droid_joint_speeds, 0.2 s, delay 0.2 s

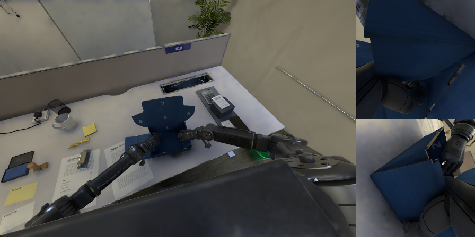R joints 22 47 -66 96 62 -22 -64, 422 -137 759, 46 2 -89, 1 100 2, 34, tips 12 20 103, 17 66 105, 2 66 104, -10 62 102, -23 59 91. L joints 14 32 -59 94 3 -24 -26, 452 60 763, 68 10 -73, -13 99 1, 0, tips 11 -33 103, 18 -43 106, 4 -42 103, -11 -41 102, -23 -42 91. Torso joints 801. Base. Camera 116 -17 1459, 54 -13 -83, -23 -97 0

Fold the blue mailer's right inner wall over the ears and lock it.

[0.01, -0.03, -0.03, -0.07, 0.06, 0.04, -0.07, 0.77, 0.000, 0.000, 0.000, 0.000, 0.000, 0.000, 0.000, 0.000, 0.000, 0.000, 0.000, 0.000, 0.000, 0.000, 0.000, 0.00, 0.00, 0.00, 0.00, 0.00, 0.00, 0.00, 1.00, 0.000, 0.000, 0.000, 0.000, 0.000, 0.000, 0.000, 0.000, 0.000, 0.000, 0.000, 0.000, 0.000, 0.000, 0.000, 0.000, 0.000, 0.000, 0.00]
